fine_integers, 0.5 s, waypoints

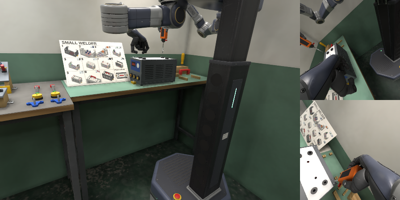R 487 -60 1187, 0 -2 -100, 89 45 -1, 36, tips 18 20 125, 21 71 125, 4 71 125, -12 70 122, -27 68 109. L 282 257 1031, 0 0 -100, 0 100 0, 16, tips 17 -25 106, 17 -69 107, 7 -43 74, -10 -41 66, -21 -39 60. Base. Camera -561 747 1104, 78 -53 -34, -55 -83 5
48699,-6026,118707,16480,26637,-311,3591,1770,2012,12453,2071,7134,12527,432,7072,12503,-1232,6975,12164,-2731,6804,10911,28228,25729,103112,-1,31410,35,1591,1706,-2512,10627,1705,-6882,10735,653,-4324,7376,-992,-4053,6571,-2123,-3870,5991,0,0,0

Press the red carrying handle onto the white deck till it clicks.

48782,4927,119542,16256,26708,-352,2149,1773,5413,11352,1998,5314,12037,415,6114,12238,-1200,6600,12098,-2739,6876,10908,28244,25806,103085,-2,31415,31,1609,1705,-2506,10628,1691,-6886,10729,654,-4350,7355,-999,-4068,6513,-2090,-3865,5982,-1,6,-1
